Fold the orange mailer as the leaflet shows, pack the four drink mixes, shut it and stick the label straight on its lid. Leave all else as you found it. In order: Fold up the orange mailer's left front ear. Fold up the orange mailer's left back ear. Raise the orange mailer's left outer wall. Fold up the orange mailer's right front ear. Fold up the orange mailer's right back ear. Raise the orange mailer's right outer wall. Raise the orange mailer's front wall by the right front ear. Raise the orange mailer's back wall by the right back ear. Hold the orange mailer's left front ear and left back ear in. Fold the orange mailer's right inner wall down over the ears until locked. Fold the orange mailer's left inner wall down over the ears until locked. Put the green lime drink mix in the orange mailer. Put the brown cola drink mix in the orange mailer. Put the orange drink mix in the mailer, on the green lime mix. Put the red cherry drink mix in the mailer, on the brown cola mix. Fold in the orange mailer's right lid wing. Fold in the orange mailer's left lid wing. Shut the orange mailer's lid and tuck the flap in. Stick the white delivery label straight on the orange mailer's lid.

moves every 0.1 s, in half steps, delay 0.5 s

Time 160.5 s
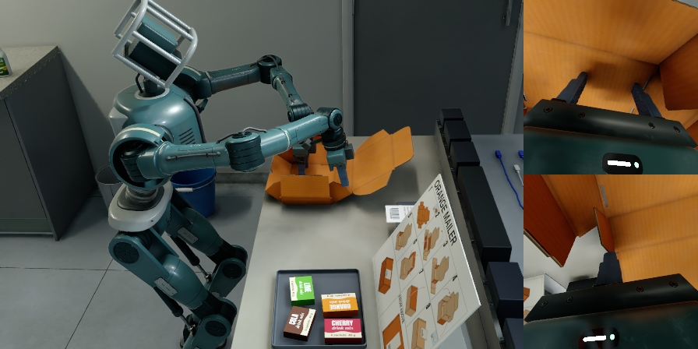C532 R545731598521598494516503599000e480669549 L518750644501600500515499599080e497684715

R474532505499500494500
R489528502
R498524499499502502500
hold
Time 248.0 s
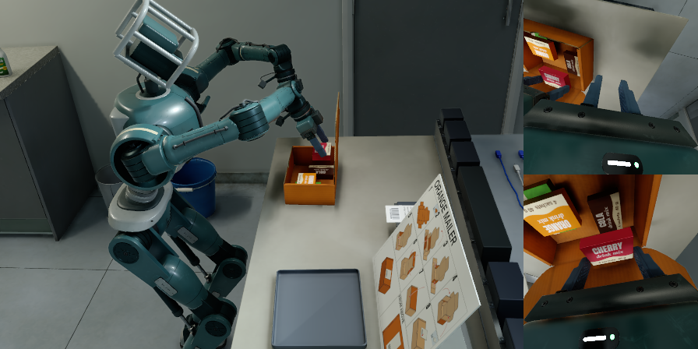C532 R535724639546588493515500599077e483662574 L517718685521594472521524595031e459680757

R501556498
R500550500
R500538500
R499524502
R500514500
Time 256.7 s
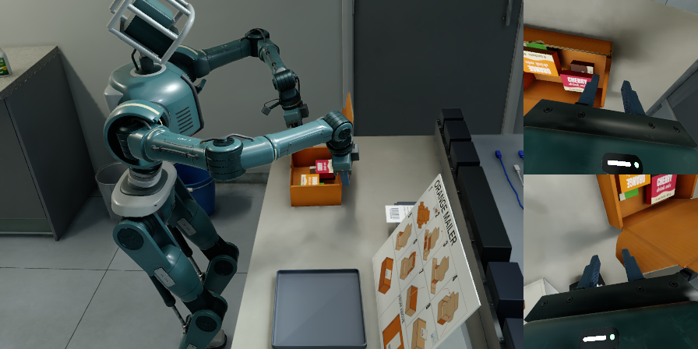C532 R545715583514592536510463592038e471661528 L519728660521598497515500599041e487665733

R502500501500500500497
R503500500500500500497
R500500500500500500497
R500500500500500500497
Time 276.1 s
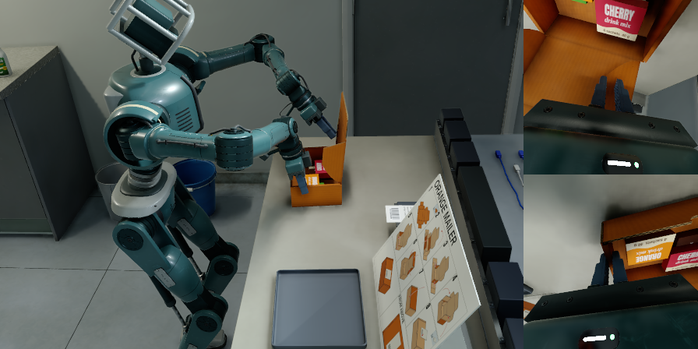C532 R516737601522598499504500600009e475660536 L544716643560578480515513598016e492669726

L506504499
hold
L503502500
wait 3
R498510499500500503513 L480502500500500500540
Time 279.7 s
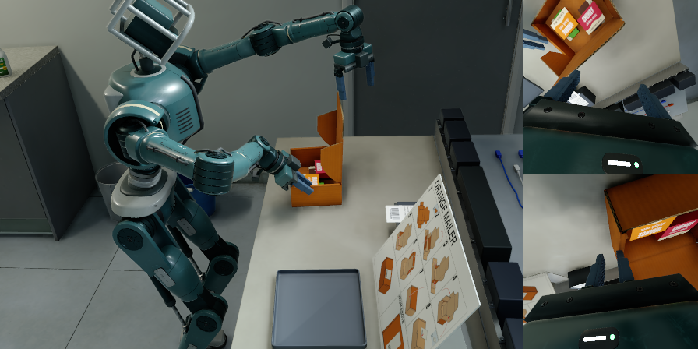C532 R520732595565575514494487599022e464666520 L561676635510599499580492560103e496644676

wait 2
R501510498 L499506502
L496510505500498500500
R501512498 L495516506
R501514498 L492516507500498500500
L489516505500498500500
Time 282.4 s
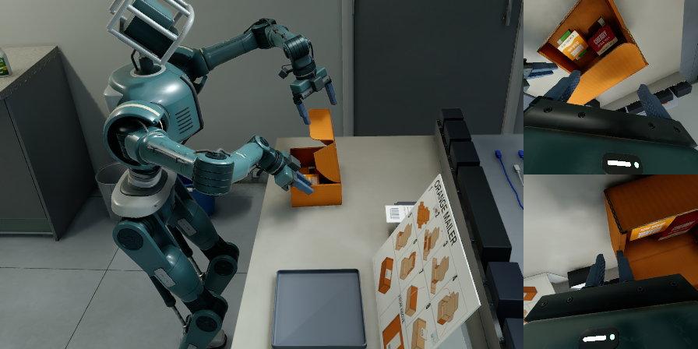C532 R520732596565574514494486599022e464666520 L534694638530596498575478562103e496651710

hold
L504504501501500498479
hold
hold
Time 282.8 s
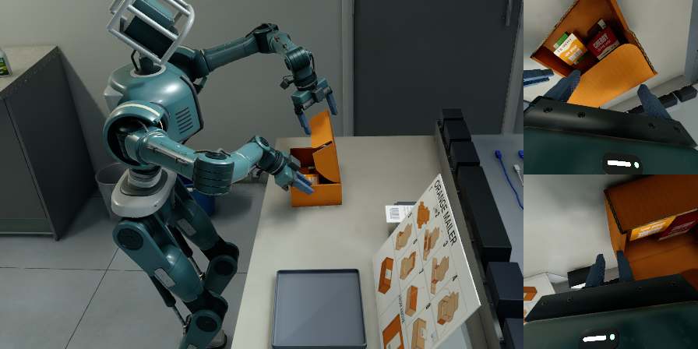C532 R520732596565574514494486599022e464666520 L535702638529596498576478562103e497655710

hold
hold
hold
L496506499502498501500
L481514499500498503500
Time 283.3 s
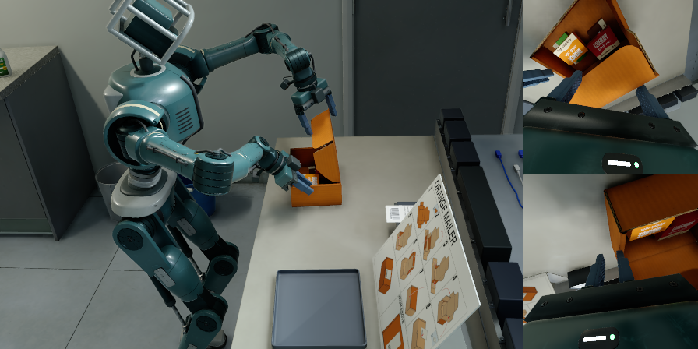C532 R520732596565574514494486599022e464666520 L535702637529596498576478562094e497655710

L466524500501498506500
L456532500501500506500
L454540498e498508509
L458552499500498500500
L470556500499498494500
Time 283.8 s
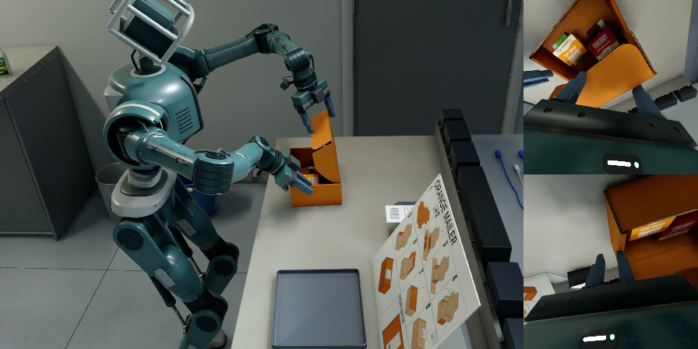C532 R520732596565574514494486599022e464666520 L534702638529596499576478562083e497655710

L479554502499498492500
L486548502499498492500
L490544500500498493500
L494542501500498500500
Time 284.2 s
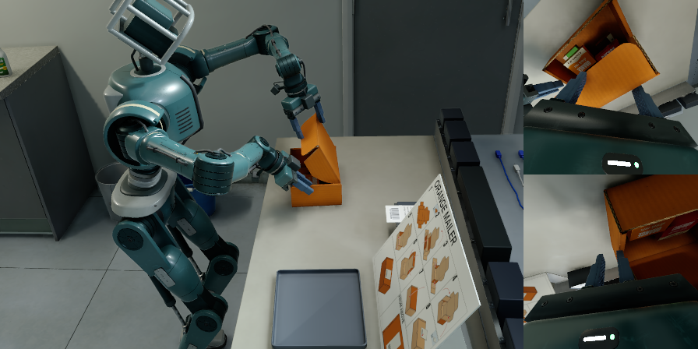C532 R520732596565574514494486599022e464666520 L525707638527596499576479561083e497657712

L494538501500500510500
L493536500500500520500
L490532500500498530500
L488534499500498534500
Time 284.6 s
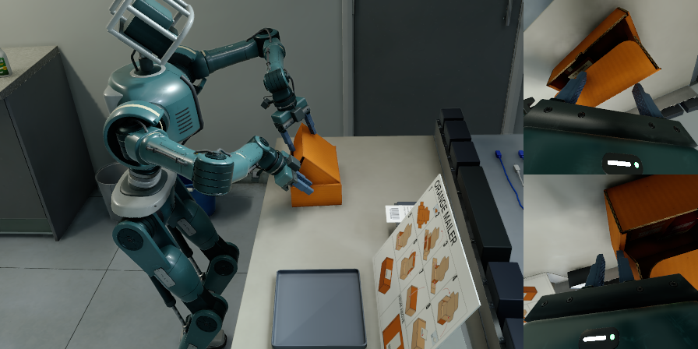C532 R520732596565574514494486599022e464666520 L519717638532595499575475562083e497660713

L487536498500500534500
L488534499500500527500
L490530500500500520500
L493524500499500512500e500508500
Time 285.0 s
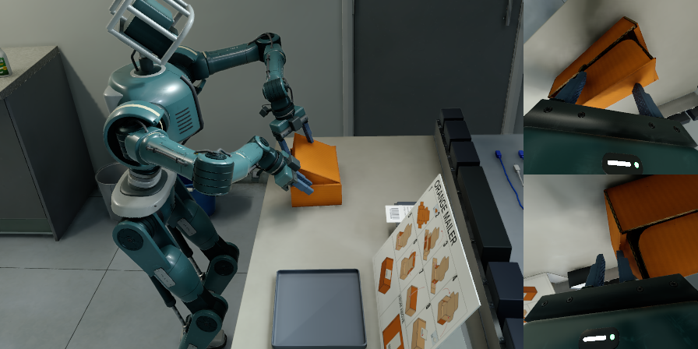C532 R520732596565574514494486599022e464666520 L516724638527596499576479561083e497664713

L498514499
R501504498 L500498500
R501488498 L500480500500500503500
R500472500 L501464498
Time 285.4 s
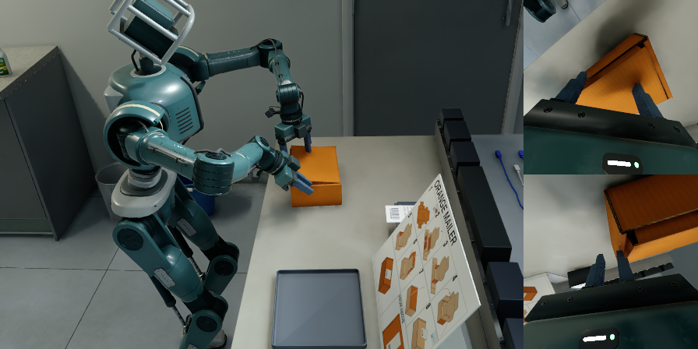C532 R520732596565574514494486599022e464666520 L514730638506600500578496562082e498669711

R500460500 L501458498
R500468500 L500468500
R500484500
L502496501
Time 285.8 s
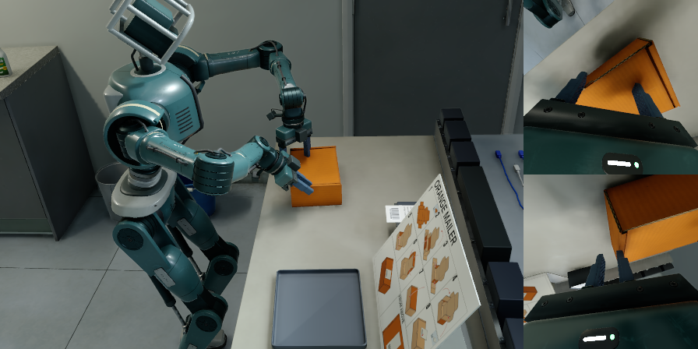C532 R520732595565575514494487599022e464666520 L512733638501600500579500562082e498670711

hold
L500500500
hold
hold
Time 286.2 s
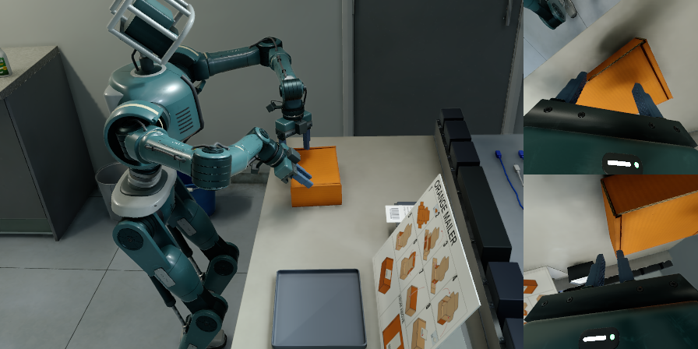C532 R520725595564575513494487599021e463662520 L512726638500600500578500562082e498667711

L498502499
hold
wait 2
R510500490509504502518 L500500500500500500460
R520500480518508503500 L500500500500500500460
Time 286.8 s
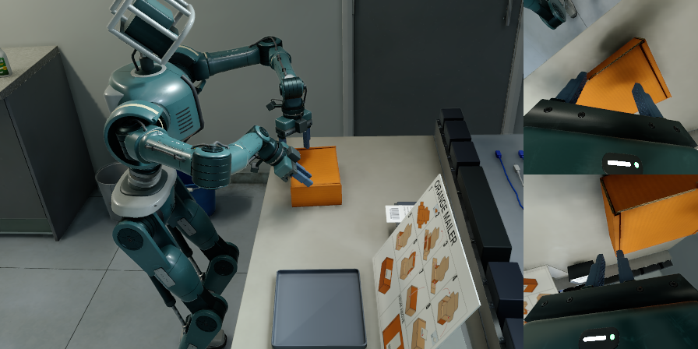C532 R520725595564575513495488599021e463661520 L513725638500600500578500562082e498666711

R529500467525512506500e469504472 L500500500500500500460
R534500463531512508500e466504472 L500500500500500500460
R537498460534514508500 L500500500500500500460
R537498460535514506500 L500500500500500500460
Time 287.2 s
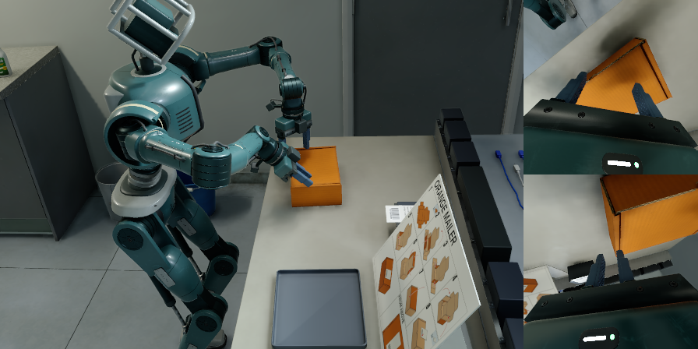C532 R520725595564575513495487599021e463661520 L512725638500600500578500562082e498667711

R537498460535514506500 L500500500500500500460
R536498462534514508500 L500500500500500500465
R536498462534512508500
R537498460534512508500
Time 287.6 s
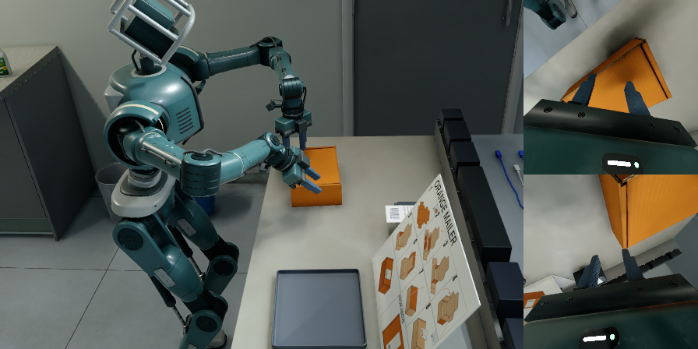C532 R527725589562575523504468595040e457662514 L512725638500600500578500562048e498667711

R537500460534514508500
R537500460534514508500
R536498462532514506500
R536498462534514508500
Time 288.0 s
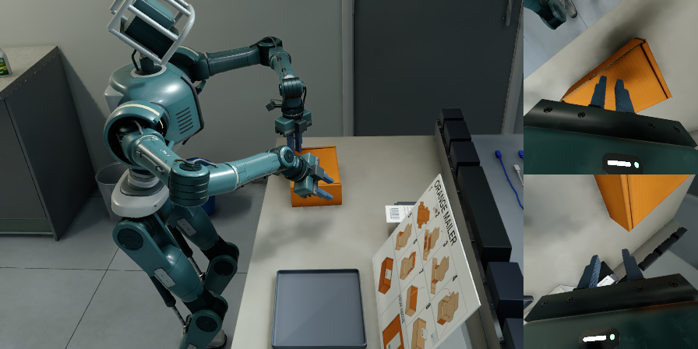C532 R534724581561571535516446582040e451665510 L512725638500600500578500562012e498667711

R536498462535514506500
R537498460535514506500
R537498460534514508500
R536498462534514508500
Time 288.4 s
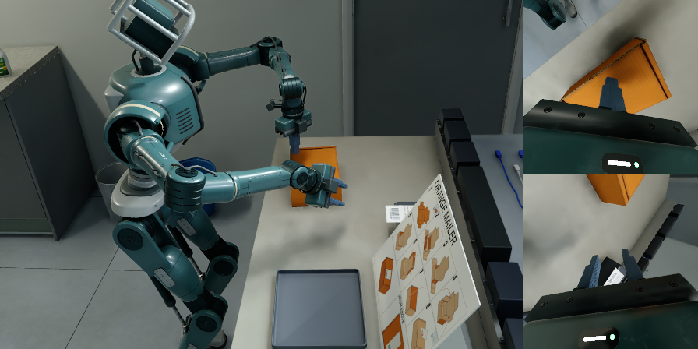C532 R543724572561564546527428564040e448667508 L512725638500600500578500562000e498667711

R536498462534514508500
R536498462534514508500
R536498462535514506500
R536498464534514505500
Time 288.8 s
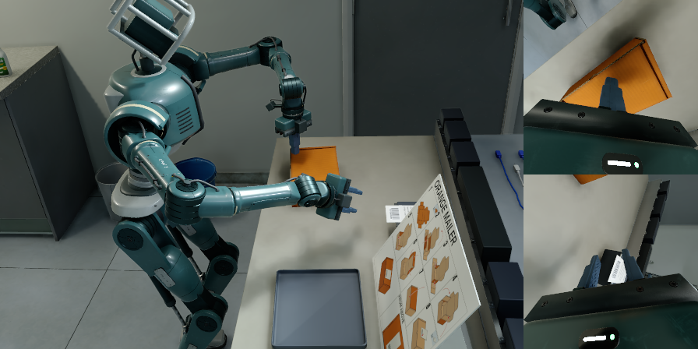C532 R551724564563555554537417541040e447675508 L512725638500600500578500562000e498667711

R531498468528514506500
R523498475521510505500
R513498485513506502500
hold
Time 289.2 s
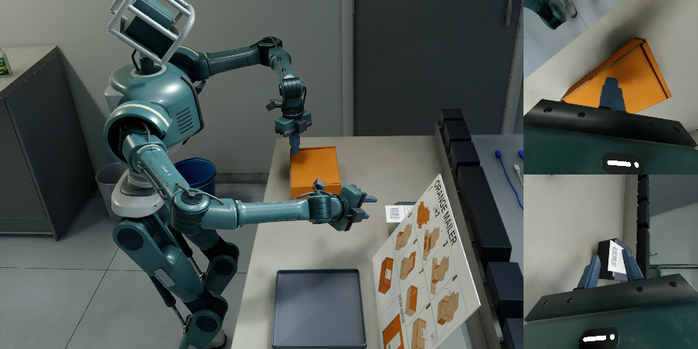C532 R558723555566545560546412515040e449683510 L512725638500600500578500562000e498667711

hold
hold
hold
R507508510
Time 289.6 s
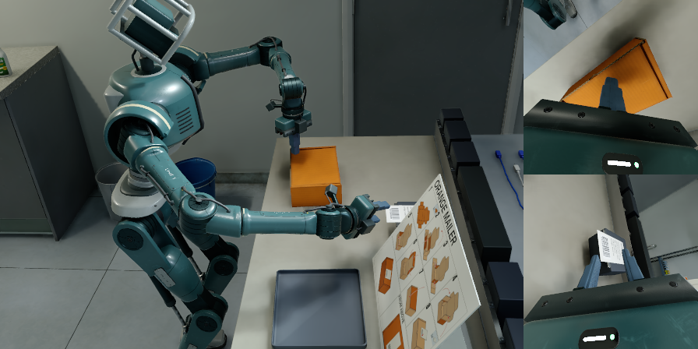C532 R564723549570536562549413495039e452689514 L512725638500600500578500562000e498667711

R516516519
R523522527
R524520525
R522516521
R517510515
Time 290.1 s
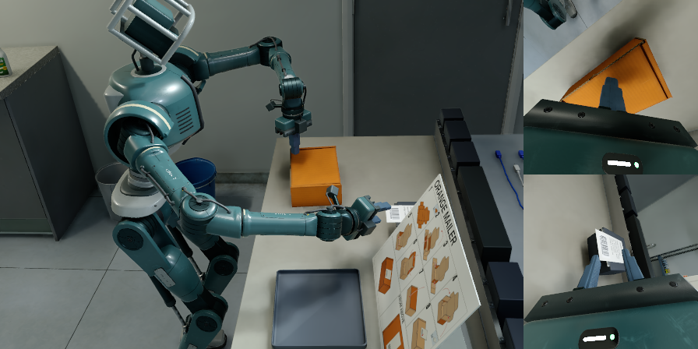C532 R565723549570535562549413493039e452689514 L512725638500600500578500562000e498667711

R517510515
hold
hold
R507508508
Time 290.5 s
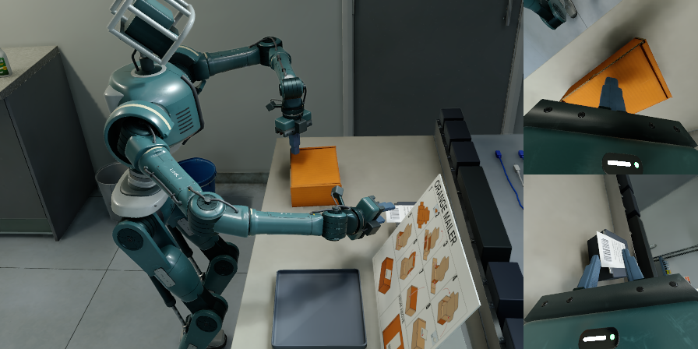C532 R569727554570535562549413494039e457692518 L512725638500600500578500562000e498667711

R501506506
R495510504
R493514502
R500512503
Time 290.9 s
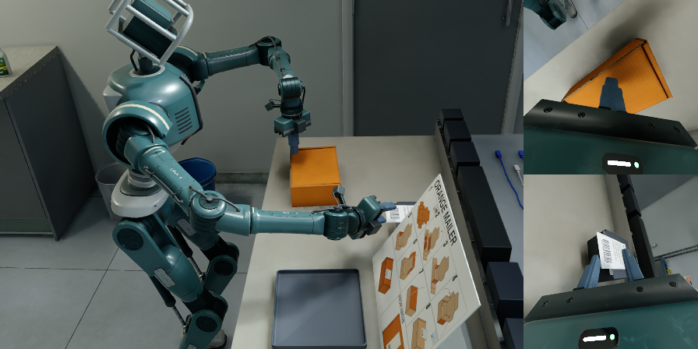C532 R569727554570536562550414494040e458692519 L512725638500600500579500562000e498667711

R508506503
R514502508
R515496506e516490509
R510492503e509488504
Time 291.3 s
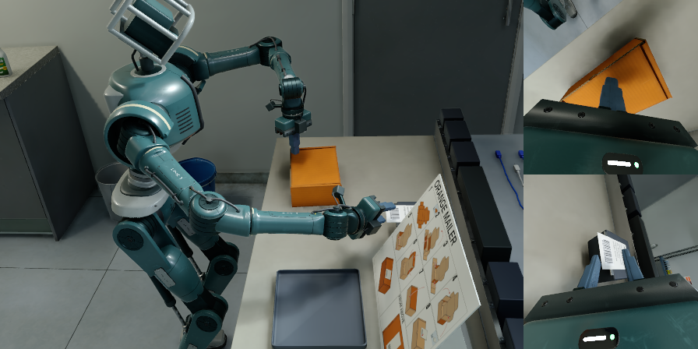C532 R569728555570536562550413494039e457692519 L512725638500600500578500562000e498667711

R504492501
hold
hold
hold
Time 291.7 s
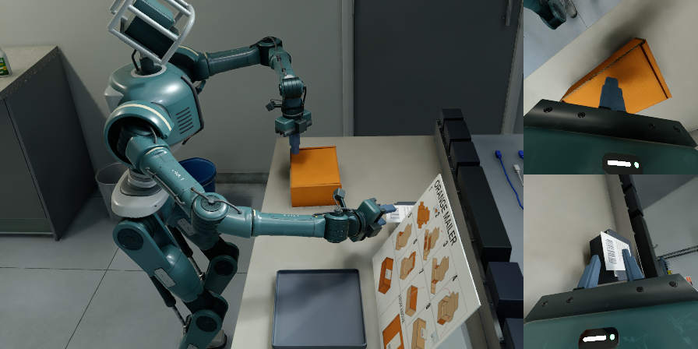C532 R570729556570535562549413494039e458694520 L512725638500600500578500562000e498667711

R500500500500500500460
hold
hold
hold
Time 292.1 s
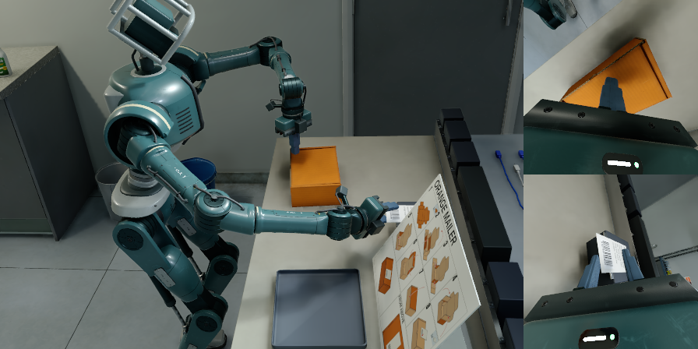C532 R571728556570535562549413494039e459692521 L512725638500600500578500562000e498667711

hold
hold
hold
hold
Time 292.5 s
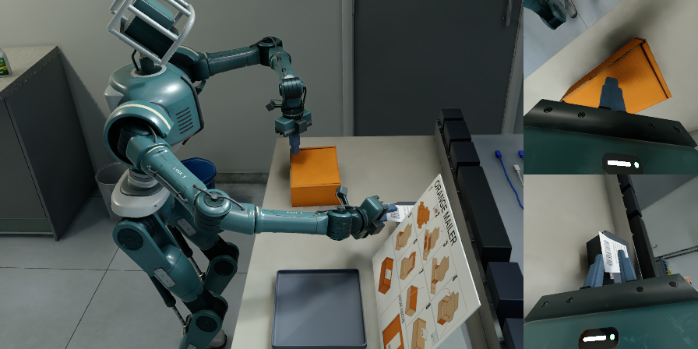C532 R571728556570535562549413494021e459692521 L512725638500600500578500562000e498667711

R500494500 L510498510498496499500
R500484500 L526496532495488496500
R503472500 L544492555491478496500
R504460501 L558490573488472496500
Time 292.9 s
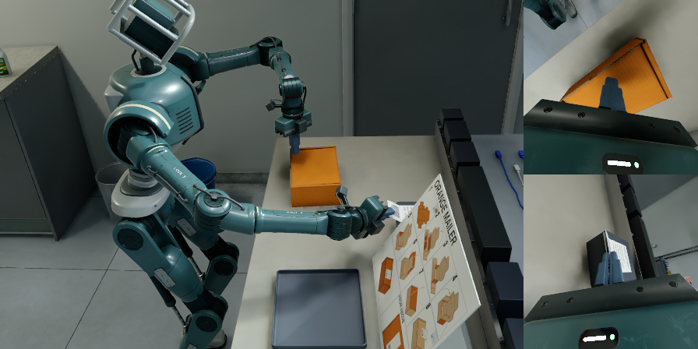C532 R571728556570535562549413494000e459692521 L512725638500600500578500562000e498667711

R504448501 L568490580488468496500e466496570
R507436498 L568488583488468493500
R502434511 L568488583488468493500
R494438532500496500500 L568488583488468493500
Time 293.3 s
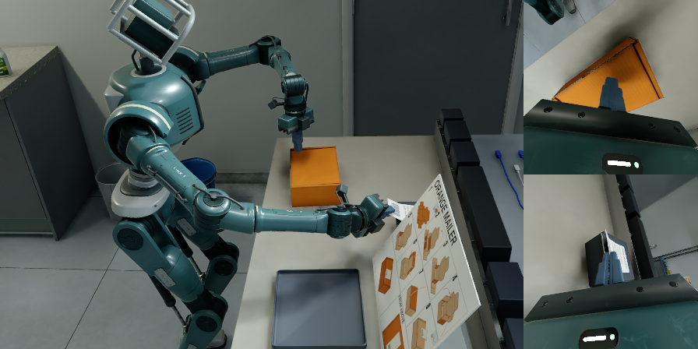C532 R571726556570535562549413493000e459691520 L516725642501600498575501567000e497667714

R483446560500494500500 L570488584488468493500
R475454581500492500500 L568488583488468493500
R469460596500492500500 L556490569491474496500
R467460600500490500500e504460498 L537494544492482497500
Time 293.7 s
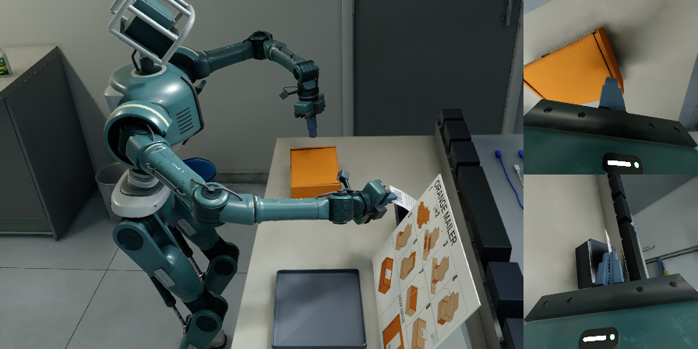C532 R573714556570535562549413493000e460686519 L530722659507599489558505582000e490667729

R467460600500490500500e506454502 L519498521497490498500
R467460600500490500500e512452507 L507498508
R468464591500492500500 L502500501
R474470575500492500500 L500500500
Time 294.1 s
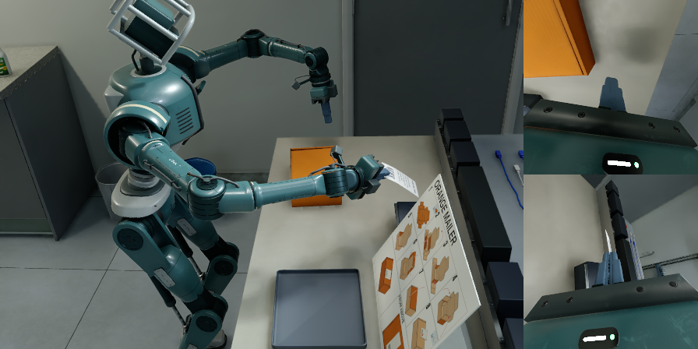C532 R568704570567535565550413496000e459679516 L544720677514597483538511592000e483668738

R482476551
hold
R499498504
hold
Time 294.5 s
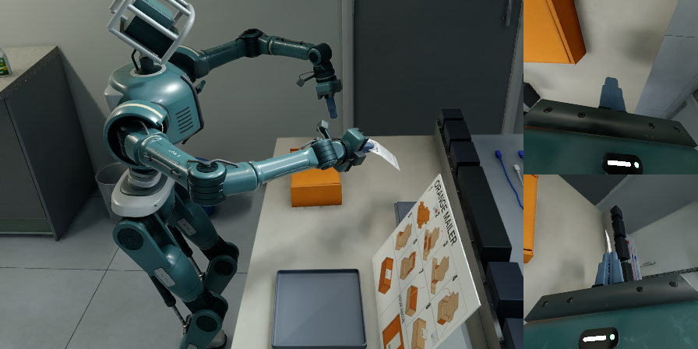C532 R561695591563535569550413499000e460670517 L547719681517597481532513594000e482668740

hold
B498498497
B492491487
B485483473
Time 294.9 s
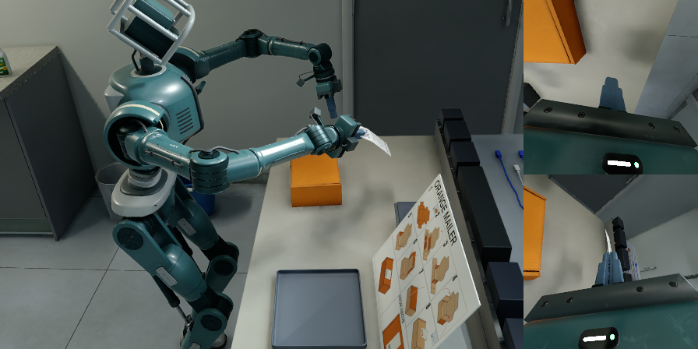C532 R558691599561535571550413500000e462663519 L547719681517597482532512594000e482669740

L496496495500500500500 B478476462
B475473457
B475474458
B480479466
B487486478
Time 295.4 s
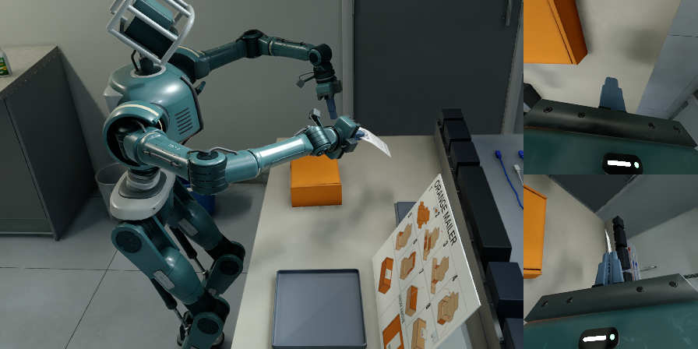C532 R556692597562536570550413500000e459664517 L547720679516597481533513593000e482669738

hold
hold
hold
hold
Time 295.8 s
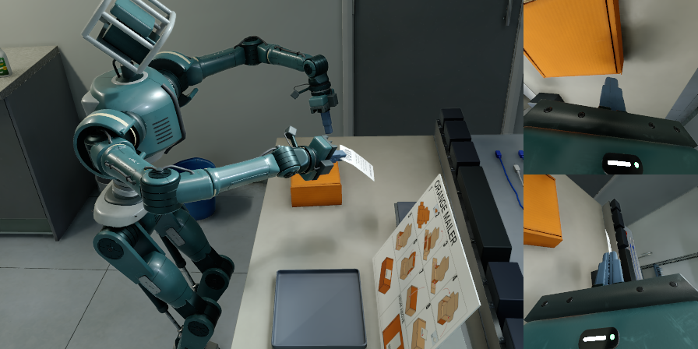C532 R539691569570535562549413494000e434664502 L540719652514597479544513589000e482669719

hold
L500500500
hold
hold
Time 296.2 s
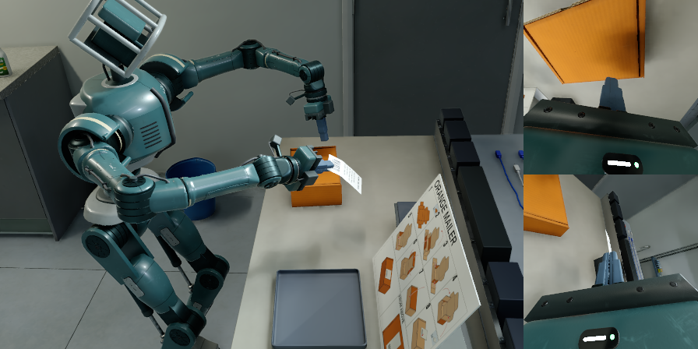C532 R533691561572535560549413492000e425664498 L536719643513597479547513587000e482669713

hold
R488502523500502500500
R474506548498504499500
R466508574498504499500
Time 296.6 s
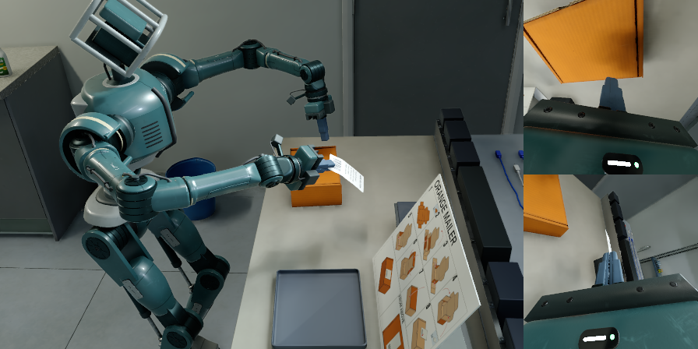C532 R533692561572535560549413492000e425664498 L537719644513597479547513587000e482669713

R460510585497506500500
R459514594497506500500e538360587
R461518590497506500500e540386601
R469526589497506500500e545434595
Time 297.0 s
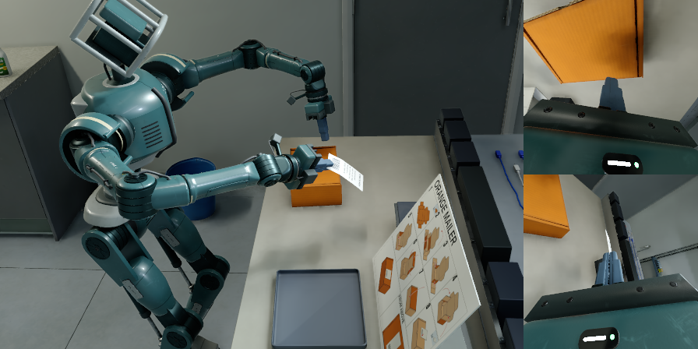C532 R531692564573535559549413492000e425662498 L537719644513597479547513587000e482669713

R477528592e545472580
R487536595e552502571
R498540598500494500500e555518567
R507544595502484501500
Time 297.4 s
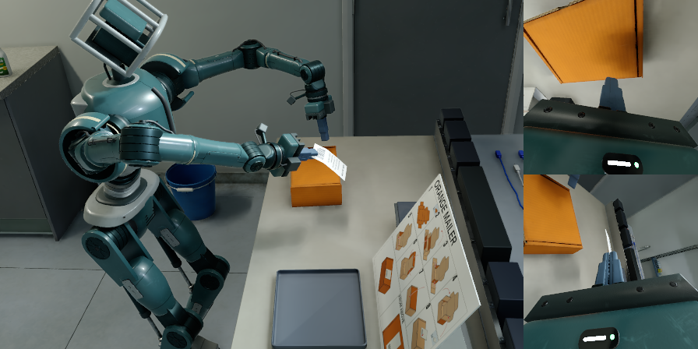C532 R523694582575536555548413491000e430638509 L537719644513597479547513587000e482669713

R513548587503478502500
R512542568506476502500
R504530548504478501500
R501516523503486500500
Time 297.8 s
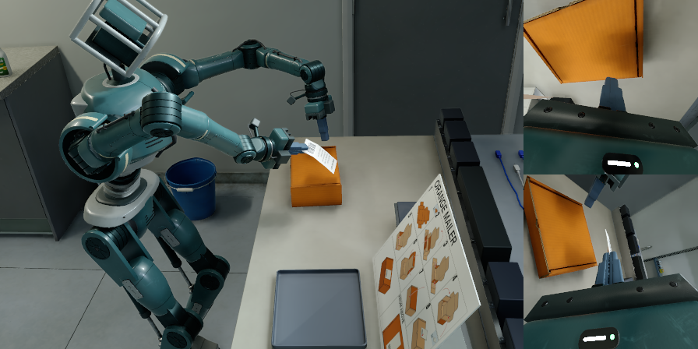C532 R519701601576536553548413491000e439630527 L537719644513597479547513587000e482669713

hold
hold
hold
R498510499
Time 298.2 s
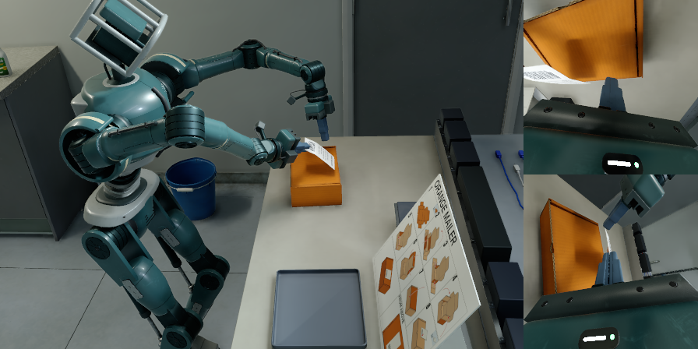C532 R520710619567536566550413497000e450642534 L537719644513597479547513587000e482668713

R495522496500502500500 L499502494
R488534496500504500500 L498506476
R478538499 L498510456
R478540499 L497514440
